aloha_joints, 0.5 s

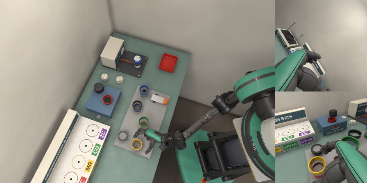R joints 4 6 -26 106 -38 -70 113, 518 -133 93, 63 26 -73, 38 -92 0, 88, tips 15 -5 124, 24 98 125, 6 99 125, -10 40 66, -21 39 60. L joints 11 28 6 137 56 -56 87, 461 121 453, 28 -96 -2, -95 -28 13, 96, tips 15 12 123, 21 -106 124, 4 -106 125, -13 -107 122, -28 -104 102. Torso joints 311. Camera 568 38 1199, -7 -39 -92, -98 19 0
[0.186, 0.481, 0.096, 2.395, 0.986, -0.970, 1.513, 1.00, 0.015, 0.012, 0.123, 0.021, -0.106, 0.124, 0.004, -0.106, 0.125, -0.013, -0.107, 0.122, -0.028, -0.104, 0.102, 0.064, 0.110, -0.460, 1.844, -0.664, -1.222, 1.978, 0.92, 0.015, -0.005, 0.124, 0.024, 0.098, 0.125, 0.006, 0.099, 0.125, -0.010, 0.040, 0.066, -0.021, 0.039, 0.060, 0.311]

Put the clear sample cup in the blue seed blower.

[0.188, 0.482, 0.095, 2.395, 0.985, -0.970, 1.514, 1.00, 0.015, 0.012, 0.123, 0.021, -0.106, 0.124, 0.004, -0.106, 0.125, -0.013, -0.107, 0.122, -0.028, -0.104, 0.102, 0.126, 0.166, -0.494, 1.750, -0.612, -1.198, 2.051, 0.65, 0.015, 0.009, 0.124, 0.024, 0.082, 0.125, 0.006, 0.085, 0.125, -0.010, 0.041, 0.066, -0.021, 0.039, 0.059, 0.310]
